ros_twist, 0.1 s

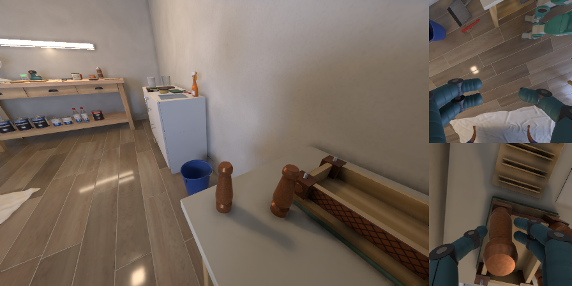R 350 -459 903, 0 -1 -100, -74 67 0, 39, tips 0 -29 146, 12 28 146, -12 28 146. L 362 302 1106, 1 0 -100, -100 -4 -1, 48, tips 0 33 130, 12 -32 131, -12 -32 130. Base. Head 0 28. Camera 200 0 1068, 88 0 -47, 0 -100 0

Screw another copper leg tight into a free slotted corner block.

right_twist: {linear: {x: -0.004, y: -0.002, z: 0.005}, angular: {x: -0.01, y: 0.01, z: 2.11}}
right_gripper: {position: 0.039}
right_thumb: {thumb_x: 0.000, thumb_y: 0.000, thumb_z: 0.000}
right_index: {index_x: 0.000, index_y: 0.000, index_z: 0.000}
right_middle: {middle_x: 0.000, middle_y: 0.000, middle_z: 0.000}
left_twist: {linear: {x: 0.000, y: 0.000, z: 0.000}, angular: {x: 0.00, y: 0.00, z: 0.00}}
left_gripper: {position: 0.048}
left_thumb: {thumb_x: 0.000, thumb_y: 0.000, thumb_z: 0.000}
left_index: {index_x: 0.000, index_y: 0.000, index_z: 0.000}
left_middle: {middle_x: 0.000, middle_y: 0.000, middle_z: 0.000}
cmd_vel: {linear: {x: 0.000, y: 0.000}, angular: {z: 0.00}}
head: {pan: 0.00, tilt: 0.00}
